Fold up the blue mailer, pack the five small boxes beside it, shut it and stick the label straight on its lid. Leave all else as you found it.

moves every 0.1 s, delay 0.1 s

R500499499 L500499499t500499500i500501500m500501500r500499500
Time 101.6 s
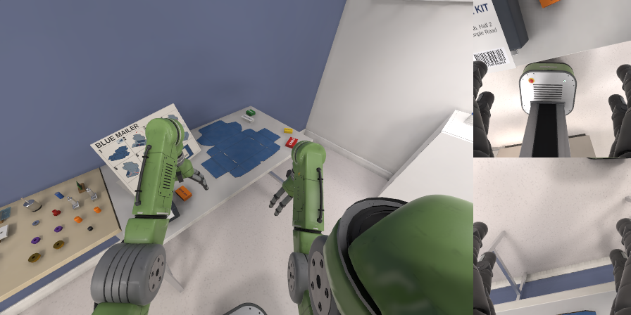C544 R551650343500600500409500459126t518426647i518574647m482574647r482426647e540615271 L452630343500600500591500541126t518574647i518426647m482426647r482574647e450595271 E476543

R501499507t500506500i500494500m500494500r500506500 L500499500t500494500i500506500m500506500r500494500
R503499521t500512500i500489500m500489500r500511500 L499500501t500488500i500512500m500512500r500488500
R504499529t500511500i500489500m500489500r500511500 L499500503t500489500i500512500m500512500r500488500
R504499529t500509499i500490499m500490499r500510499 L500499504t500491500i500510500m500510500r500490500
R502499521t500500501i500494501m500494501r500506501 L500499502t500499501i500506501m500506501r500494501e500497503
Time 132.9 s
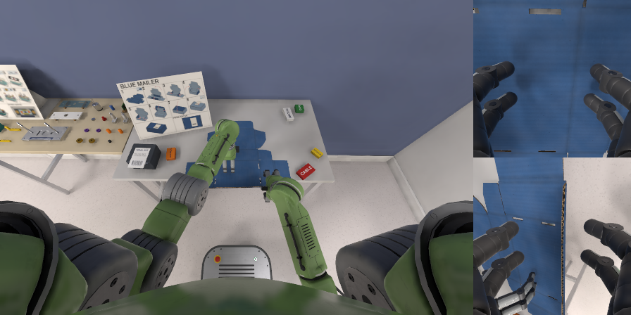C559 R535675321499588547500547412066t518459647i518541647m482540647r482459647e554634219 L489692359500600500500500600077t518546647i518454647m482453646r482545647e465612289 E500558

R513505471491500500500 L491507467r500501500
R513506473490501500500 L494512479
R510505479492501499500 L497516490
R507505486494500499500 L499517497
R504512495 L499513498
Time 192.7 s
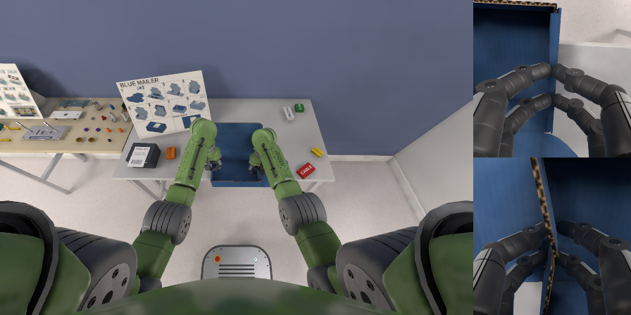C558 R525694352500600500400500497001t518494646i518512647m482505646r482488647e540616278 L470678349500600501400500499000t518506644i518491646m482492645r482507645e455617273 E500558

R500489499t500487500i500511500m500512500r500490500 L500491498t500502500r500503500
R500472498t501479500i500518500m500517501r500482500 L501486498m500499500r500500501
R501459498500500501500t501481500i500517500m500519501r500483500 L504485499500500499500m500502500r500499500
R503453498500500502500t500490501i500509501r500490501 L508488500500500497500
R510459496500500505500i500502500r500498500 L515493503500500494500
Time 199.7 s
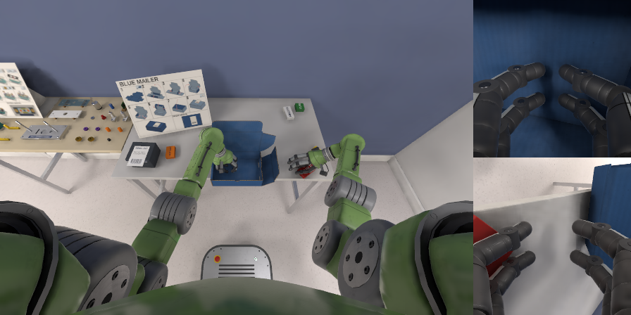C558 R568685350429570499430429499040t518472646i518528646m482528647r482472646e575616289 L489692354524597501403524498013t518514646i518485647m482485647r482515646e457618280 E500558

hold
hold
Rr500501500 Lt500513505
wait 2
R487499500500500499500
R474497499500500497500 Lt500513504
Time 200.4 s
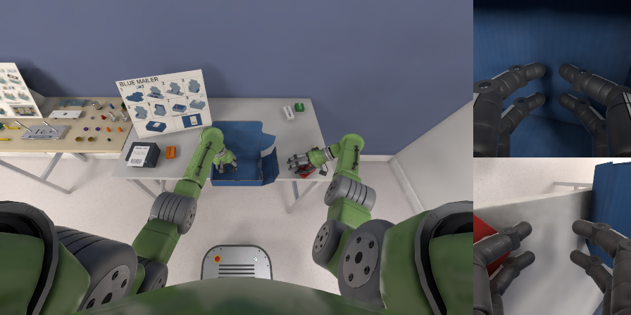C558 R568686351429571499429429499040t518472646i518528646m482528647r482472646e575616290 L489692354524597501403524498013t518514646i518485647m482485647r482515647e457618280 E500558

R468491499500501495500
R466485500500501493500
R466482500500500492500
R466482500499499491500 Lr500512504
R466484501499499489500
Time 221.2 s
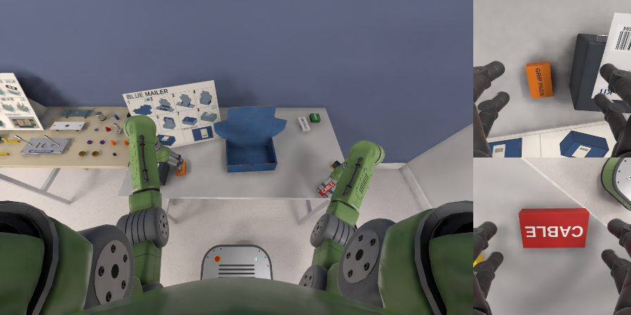C559 R605683327500600500420500439113t518436647i518564646m482564646r482435646e562622263 L423667341500600500400500500097t519556647i518443647m482444647r482556647e443613266 E500558

R499518496501502500500t500511500i500488500m500488500r500512500
R499521496t500511500i500487500m500488500r500513500
R500519498t500508500i500487500m500488500r500513500
R500511500500500500500i500494500m500495500r500506500
R500503500t500504500i500494500m500495500r500506500
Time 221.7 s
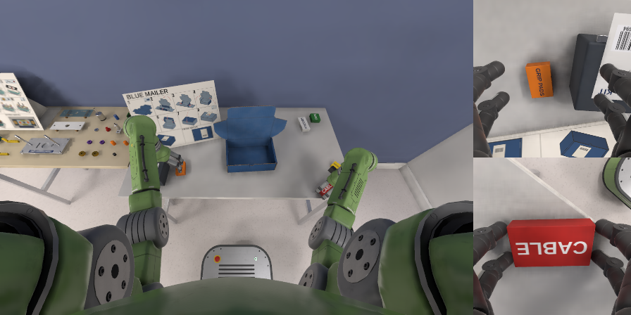C559 R605692326500600500419500441085t518448647i518550646m482550646r482450646e561625262 L423667341500600500400500500097t519556647i518443647m482444647r482556647e442613267 E500558

Rt500505499i500499500m500499500r500501500
Rt500497500i500495500m500495500r500506500
Rt500502501i500486500m500486500r500514500
Rt500509501i500478499m500478499r500522499
Rt500512500i500477498m500478498r500524498
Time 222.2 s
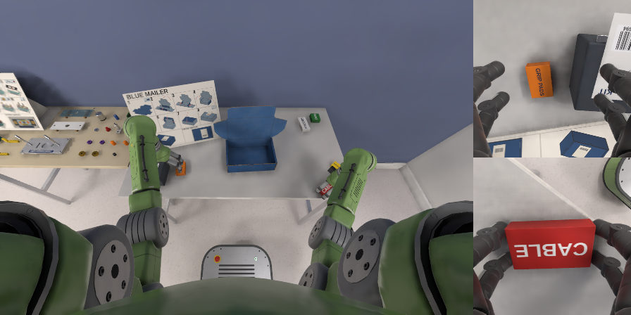C559 R605692326500600500419500441081t518449647i518546646m482547647r482451646e561625262 L423667341500600500400500500097t519556647i518443647m482444647r482556647e443613267 E500558

Ri500479498r500525498
Ri500480498
hold
R500497499
R499484499
R496471500
R485467505500503500500
R472470510500505500500
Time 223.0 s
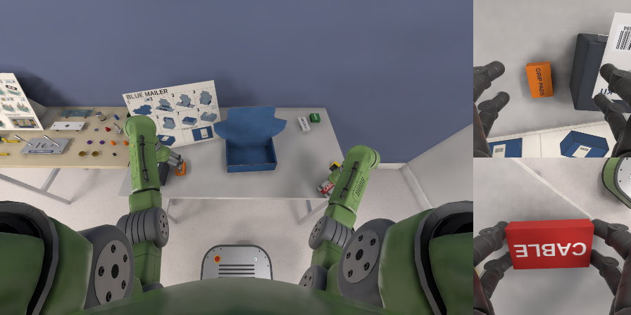C559 R604686326500600500419500441079t518450647i518545647m482546647r482451646e560623262 L423667341500600500400500500097t519556647i518443647m482444647r482556647e442612266 E500558

R461476515500507500500
R455481517500508501500
R453484518500509501500
R453486518499509501500
R452488518500508501500
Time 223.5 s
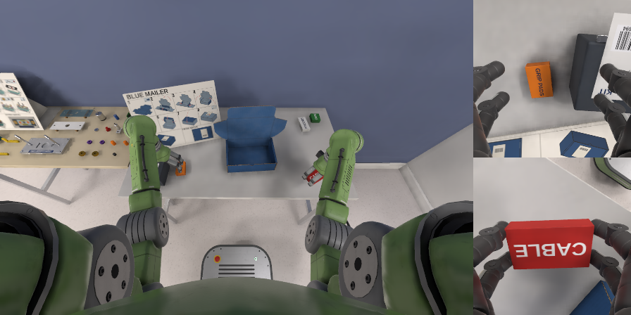C559 R584674334501600501412501452079t518450647i518545647m482546647r482451646e555618262 L423667341500600500400500500097t519556647i518443647m482444647r482556647e443613267 E500558

R452490518500508501500
R451493518500509501500
R451495519500509501500
R451497519500509501500
R451498519501509501500
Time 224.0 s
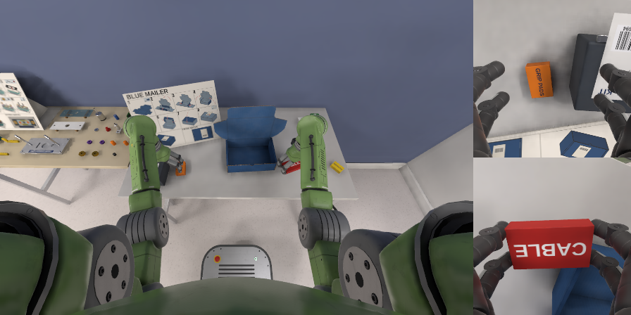C559 R560670343501600500406501466079t518450647i518545647m482546647r482451646e550613268 L423667341500600500400500500097t519556647i518443647m482444647r482556647e443613267 E500558

R451499518501509501500
R452499518500509501500
R452498518500509501500
R453499518501508501500
R459499516501507501500
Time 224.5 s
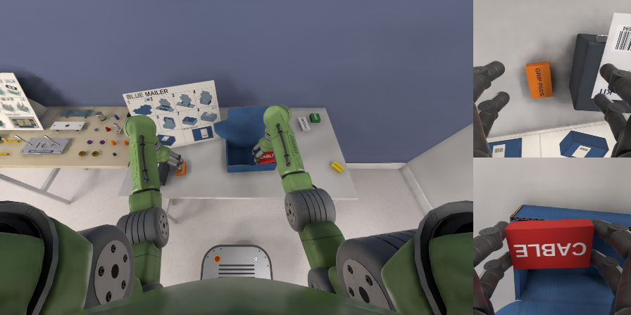C559 R533669354501600499401500483079t518450647i518545647m482546647r482451646e542609279 L423667341500600500400500500097t519556647i518443647m482444647r482556647e443613266 E500558

R468499512501506501500
R482498506
hold
R501499499
hold
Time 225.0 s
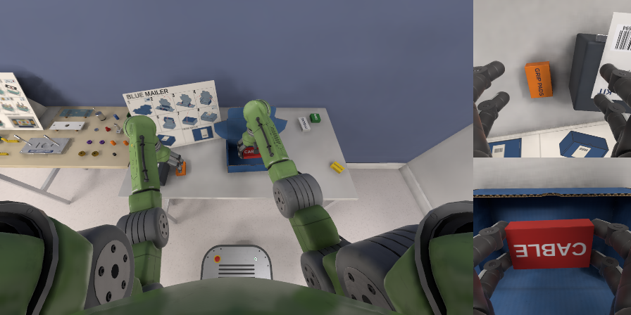C559 R517669361500600500400500493079t518450647i518545647m482546647r482451646e537606286 L423667340500600500400500500097t519556647i518443647m482444647r482556647e443613266 E500558

hold
hold
R501499500
hold
hold
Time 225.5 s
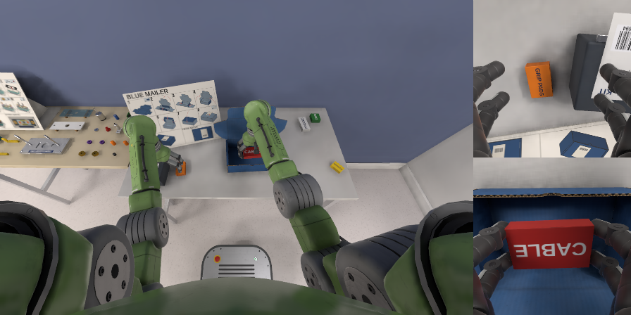C559 R517669361500600500400500493079t518450647i518545647m482546647r482451646e536606286 L423667341500600500400500500097t519556647i518443647m482444647r482556647e443613266 E500558

hold
R499512499500501500500
R498525499
R499533499
R500536499
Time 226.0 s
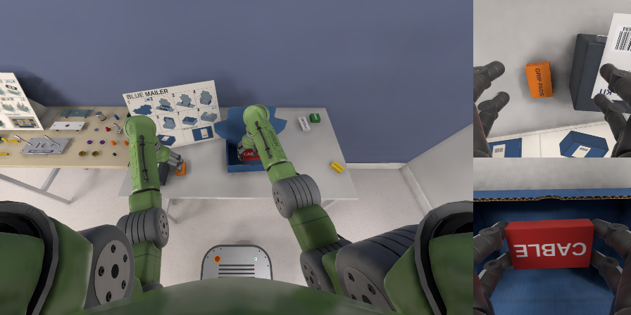C559 R516676361500600500400500494079t518450647i518545647m482546647r482451646e536608287 L423667341500600500400500500097t519556647i518443647m482444647r482556647e443613266 E500558

R500532499
R500525499
R501518498
R501511498
R501505499
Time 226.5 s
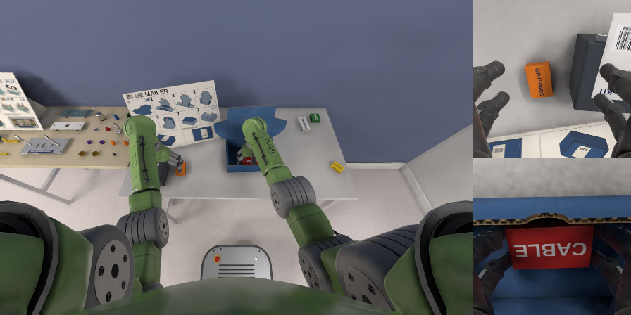C559 R516691361500600500400500493079t518450647i518545647m482546647r482451646e536614288 L423667341500600500400500500097t519556647i518443647m482444647r482556647e443613266 E500558

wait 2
R500500499t500508500i500485499m500485499r500519499
R500499499t500503500i500495500m500495500r500506500
Rt500499500i500501500m500501500r500499500
R500498499t500499500i500501500m500501500r500499500
Rt500498500i500501500m500501500r500499500
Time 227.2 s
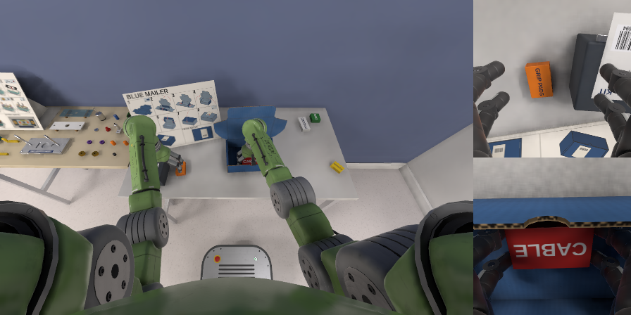C559 R516692361500600500400500494082t518449647i518547647m482547647r482449646e536614287 L423667341500600500400500500097t519556647i518443647m482444647r482556647e443613266 E500558

R501495499t500498500i500502500m500502500r500498500
R501483499t500495500i500507500m500507500r500495500
R501469499i500508500m500508500r500494500
R501460499t500498500m500506500r500497501
R502457499
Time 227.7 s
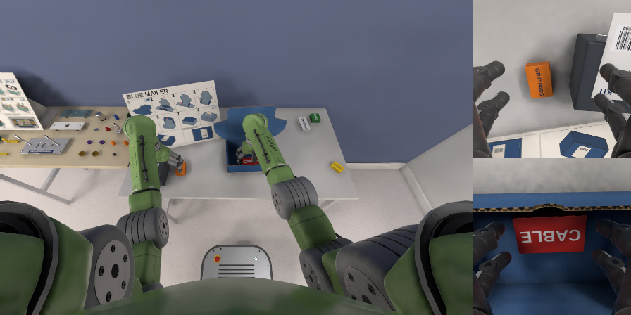C559 R516682361500600501400500493094t518444647i518554647m482554647r482444646e536612286 L423667341500600500400500500097t519556647i518443647m482444647r482556647e443612266 E500558

R508464499499499500500r500501500
R518475498499497500500
R533487497499494500500
R545496497500493500500
R550500497500492500500
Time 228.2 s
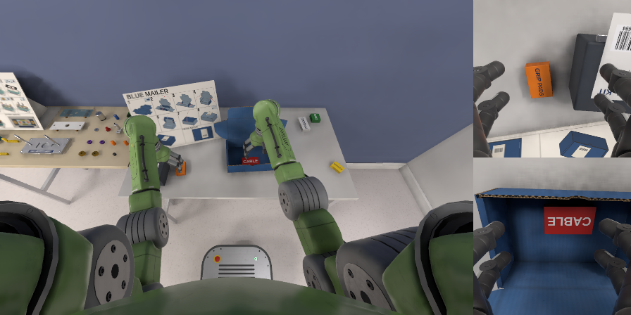C559 R524668361500600500401500489095t518444647i518555647m482556647r482444646e540607284 L423667341501600500400501500097t519556647i518443647m482444647r482556647e443612266 E500558

R551501496500492499500
R551501496500492499500
R551501496500492499500
R550501497500492500500
R550502496501492500500
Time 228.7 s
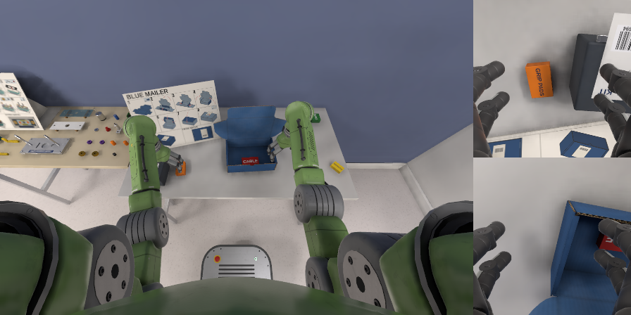C559 R555669359499600500404499472095t518444647i518555647m482556647r482444646e549609282 L423667341500600500400500500097t519556647i518443647m482444647r482556647e443613266 E500558

R550504496502492500500
R550505496502492500500
R550507496503492501500
R549508496504492501500
R549509496505492501500
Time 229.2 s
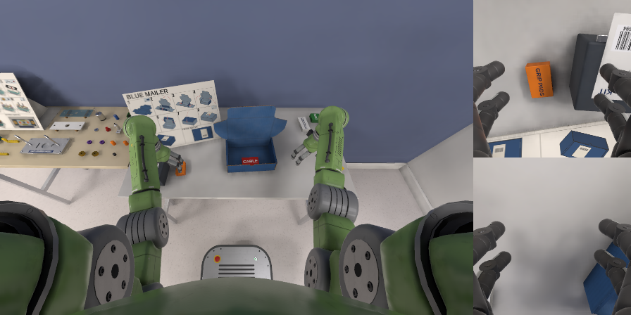C559 R582672357496600504410498457095t518444647i518555647m482556647r482444646e559612281 L423667341500600500400500500097t519556647i518443647m482444647r482556647e443613266 E500558

R549510496505492502500
R549510496505492502500
R550510496505492502500
R549511497505492502500
R547510497505493501500
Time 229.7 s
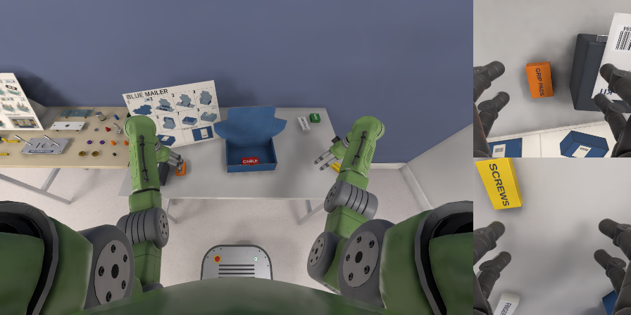C559 R609678356490599511418498443095t518444647i518555647m482556647r482444646e572613283 L423667341500600500400500500097t519556647i518443647m482444647r482556647e442613266 E500558

R542509497505494501500
R533507497504495501500
R518503498
hold
hold
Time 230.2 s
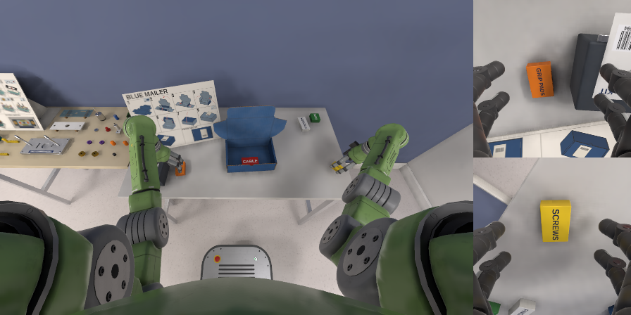C559 R626682355486598516423499436095t518444647i518555647m482556647r482444646e585611287 L423667341500600500400500500097t519556647i518443647m482444647r482556647e442613266 E500558

hold
hold
hold
R499499500
R498498500
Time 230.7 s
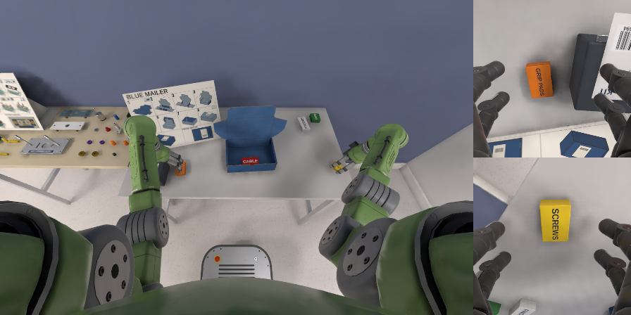C559 R626682355486598516423500436095t518444647i518555647m482556647r482444646e585611286 L423667341500600500400500500097t519556647i518443647m482444647r482556647e442613266 E500558

R498498499
hold
hold
R499508497t500503499i500497500m500498500r500503500
R499518495500501500500t500508499i500491500m500492500r500509500
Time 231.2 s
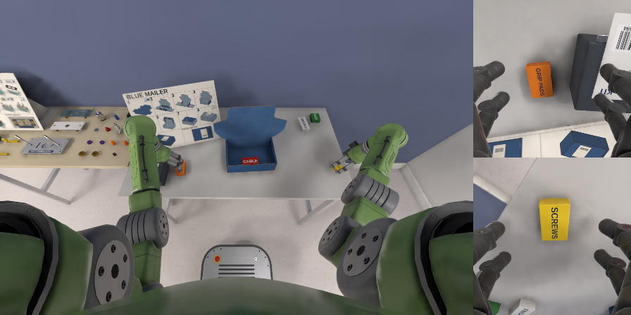C559 R626683355487598516423500436095t518444647i518555647m482556647r482444646e585611286 L423667341500600500400500500097t519556647i518443647m482444647r482556647e442613266 E500558

R499521495t500511500i500488500m500488500r500513500
R499518498t500509500i500488500m500488500r500513500
R499511499t500506500i500488500m500488500r500512500
Rt500504500i500488500m500488500r500512500
R499500498t500505500i500488500m500488500r500512500
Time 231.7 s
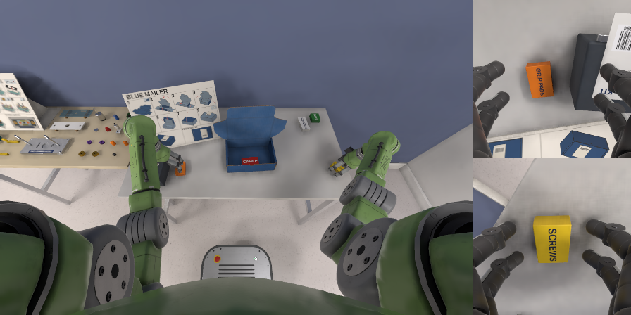C559 R626691354486598516423499437068t518457646i518541646m482540647r482461646e585614286 L423667341500600500400500500097t519556647i518443647m482444647r482556647e442613266 E500558

Rt500507500i500488500m500488500r500512500
Rt500511500i500488500m500488500r500512500
Rt500512500i500488500m500489500r500510500
Rt500512500i500495500m500495500r500505500
Rt500511500i500495500m500500499r500499500
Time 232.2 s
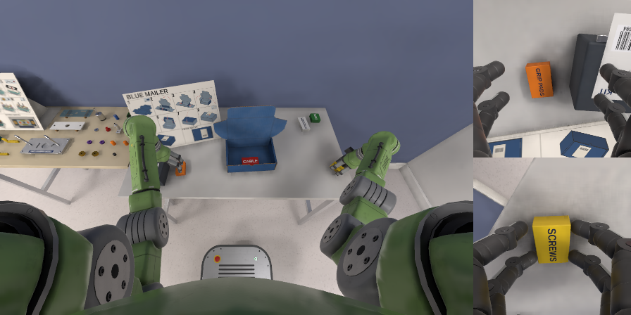C559 R626691354486598516422499437039t518470647i518525646m482525647r482476647e585614286 L423667341500600500400500500097t519556647i518443647m482444647r482556647e442613266 E500558

Rt500505500i500499500m500500499
Rt500501500i500498500m500496499r500503499
Rt500505498i500490497m500488497r500511497
Rt500510496i500482494m500480494r500518494
Rt500514495i500479493m500478493r500522493
hold
hold
Rr500521493
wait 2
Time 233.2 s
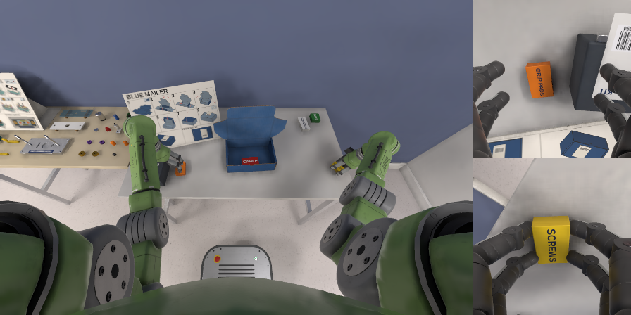C559 R626692354487598516422500437031t518476646i518523646m482523646r482477646e585614286 L423667341500600500400500500097t519556647i518443647m482444647r482556647e442613266 E500558

hold
R499485499e498502498
R496471500
R484468503499503499500
R470473506497505499500
R459480509496507498500
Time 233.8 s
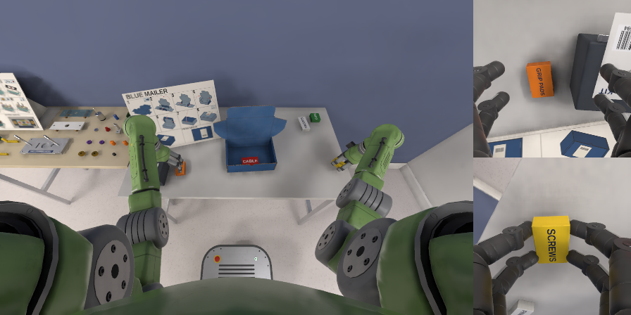C559 R621681354488598515421500439031t518476646i518523646m482523646r482477646e581614284 L423666341500600500400500500097t519556647i518443647m482444647r482556647e442612266 E500558

R453485512496508498500
R450488512495508498500
R450489511495508498500
R450489511496508498500
R450489511496508498500
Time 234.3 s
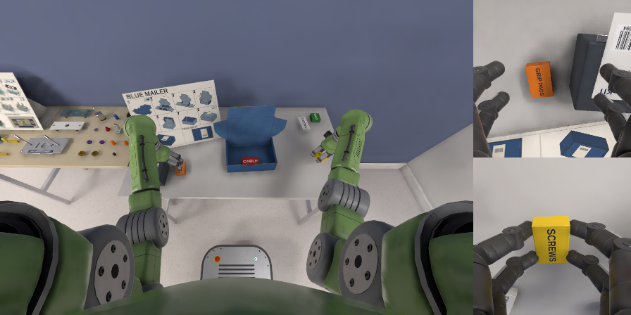C559 R596674360495600508412499452030t518476646i518523646m482523646r482477646e568613285 L423666341500600500400500500097t519556647i518443647m482444647r482556647e443612266 E500558

R450490511496508499500
R451491511497509499500
R451492511499509499500
R450494510501508500500
R450495510502508501500
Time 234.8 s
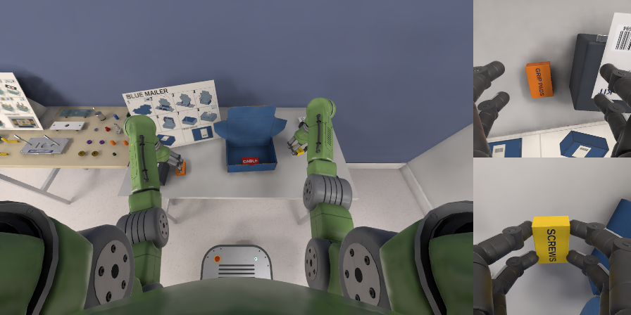C559 R569670367499600504406501467030t518476646i518523646m482523646r482477646e557610288 L423666341500600500400500500097t519556647i518443647m482444647r482556647e443612266 E500558

R451497509503508502500
R451498510505509502500
R451499510506509502500
R451498510507508502500
R452499509507508502500
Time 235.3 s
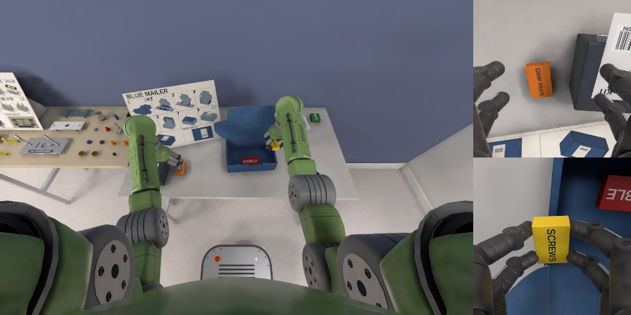C559 R541669374499599513401501483030t518476646i518523646m482523646r482477646e547609288 L423666341500600500400500500097t519556647i518443647m482444647r482556647e443612266 E500558

R458499507506507502500
R467498506505506501500
R482499503503503501500
hold
hold
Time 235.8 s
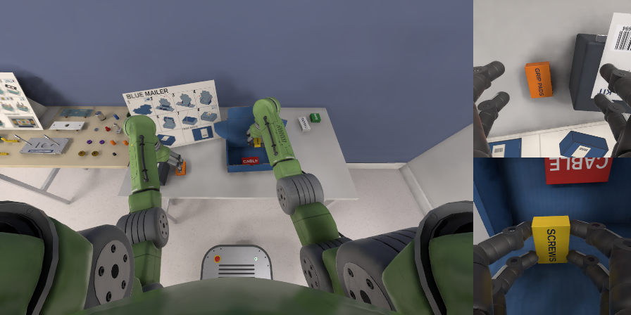C559 R524669377499598521400500494030t518476646i518523646m482523646r482477646e539610288 L423666341500600500400500500097t519556647i518443647m482444647r482556647e443612266 E500558

hold
hold
hold
R501499498
hold
hold
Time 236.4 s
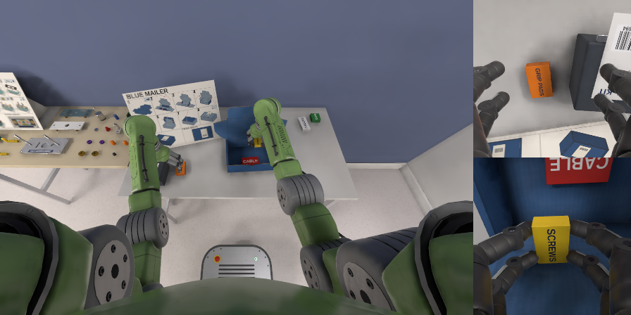C559 R525669377498598521400500493030t518476646i518523646m482523646r482477646e539610288 L423666341500600500400500500097t519556647i518443647m482444647r482556647e443612266 E500558

R501499499
hold
R501501499
R500512499
R500524499
R501531499
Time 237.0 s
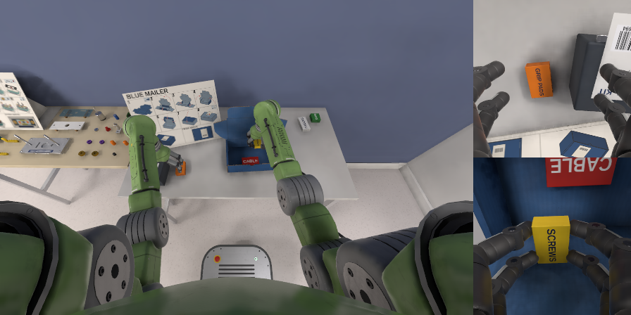C559 R525671377498598521400500493030t518476646i518523646m482523646r482477646e540611288 L423666341500600500400500500097t519556647i518443647m482444647r482556647e443612266 E500558

R501533499
R500530499
R500525499
R500517499
R501510498
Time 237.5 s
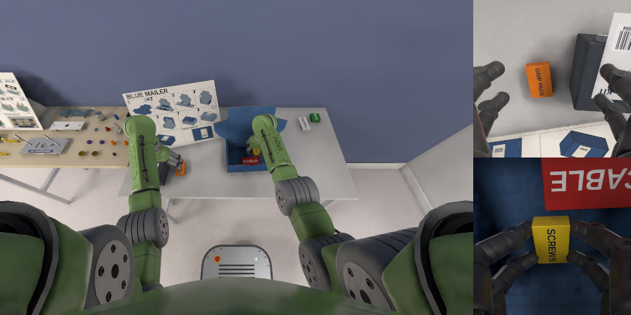C559 R525689377498598520400500493030t518476646i518523646m482523646r482477646e539616289 L423666341500600500400500500097t519556647i518443647m482444647r482556647e443612266 E500558

R501505498
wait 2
R500501499
Rt500510497i500486496m500485496r500517495
Rt500503499i500495499m500495499r500506499
R500500499t500499500i500501500m500501500r500499500
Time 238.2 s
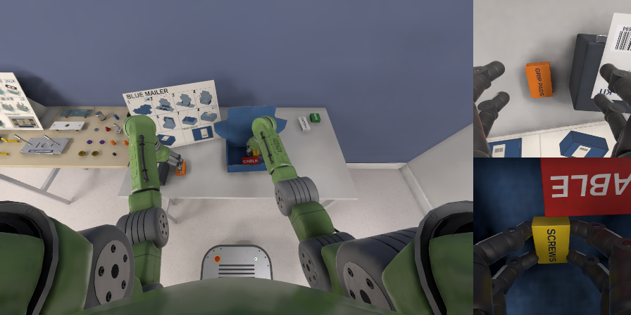C559 R525691378498598521400500493030t518476646i518523646m482523646r482477646e539616289 L423666341500600500400500500097t519556647i518443647m482444647r482556647e443612266 E500558

Rt500499500i500501500m500501500r500499500
R500499499t500498500i500502500m500502500r500498500
Rt500498500i500502500m500502500r500498500
R501495499t500494500i500506500m500506500r500494500
R501482499t500489500i500514500m500511500r500489500
R500468499t500485500i500517500m500516500r500485500
R500459499t500483500i500518500m500518500r500482500
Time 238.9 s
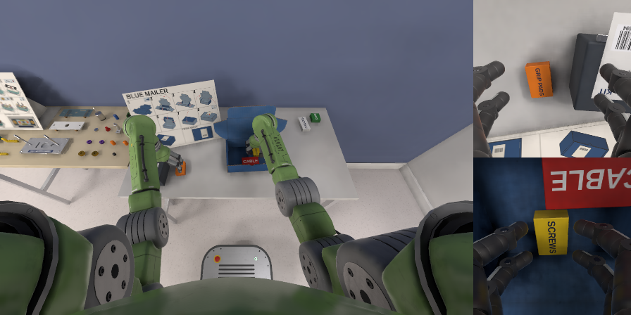C559 R525685377498598521400500493051t518466646i518533646m482533647r482467647e539616288 L423666341500600500400500500097t519556647i518443647m482444647r482556647e443612266 E500558

R502457497t500482500i500518500m500519499r500481499
R510465493499500500500t500482500i500518500m500519499r500481499
R520477487498501500500t500482500i500519500m500519500r500481500
R532489480496501500500t500486500i500517500m500517500r500483500
R541495474496501500500t500490500
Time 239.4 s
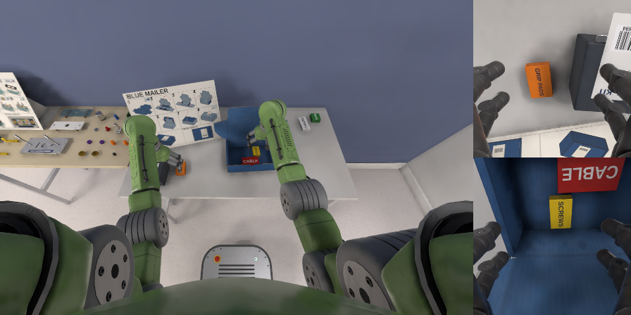C559 R531668373498598520400499494108t518438647i518561647m482562647r482439647e542611285 L423666341500600500400500500097t519556647i518443647m482444647r482556647e443612266 E500558

R545498471496501499500
R546499471495501499500
R545499471495502500500
R544499471495502500500
R544499472495501499500
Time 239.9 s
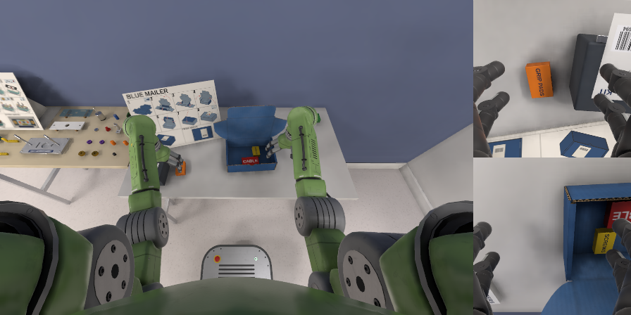C559 R554667358499599513400499497123t518430647i518569647m482569646r482431646e549612274 L423666341500600500400500500097t519556647i518443647m482444647r482556647e443612266 E500558

R545499472495501499500
R545498471496502499500
R545498471496502499500
R544499471495501499500
R543499472495501500500
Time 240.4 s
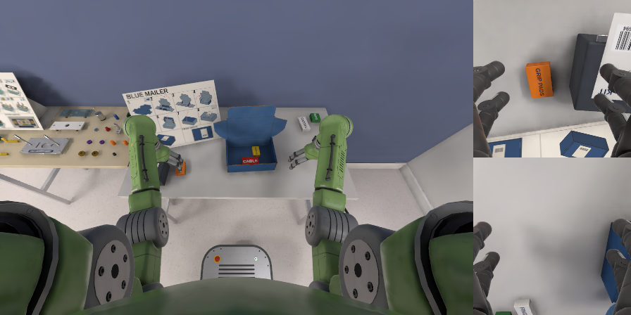C559 R576666344499600506400500499123t518430647i518569647m482569646r482431646e555612267 L423666341500600500400500500097t519556647i518443647m482444647r482556647e443612266 E500558

R538499475496501500500
R530499480497501499500
R517499488
hold
hold
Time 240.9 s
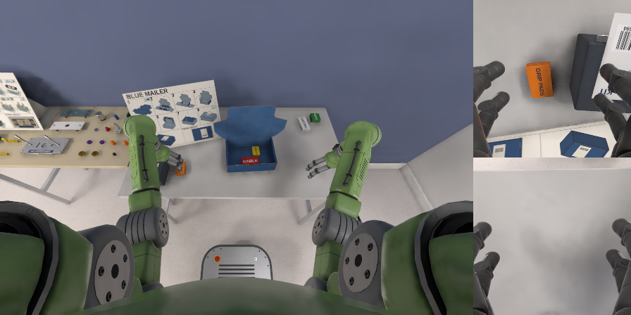C559 R594666333499600501400499500123t518430647i518569647m482569646r482431646e559612264 L423666341500600500400500500097t519556647i518443647m482444647r482556647e442612267 E500558

hold
hold
hold
R499499500
hold
hold
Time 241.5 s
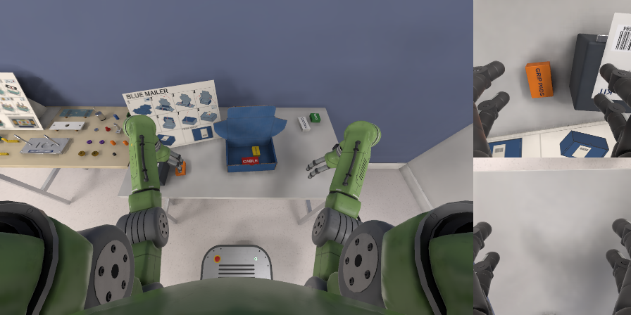C559 R593666333500600500400500500123t518430647i518569647m482569646r482431646e559611264 L423666341500600500400500500097t519556647i518443647m482444647r482556647e442612267 E500558

hold
B501498501
B504491504
B508481508
B511470511
B514461515
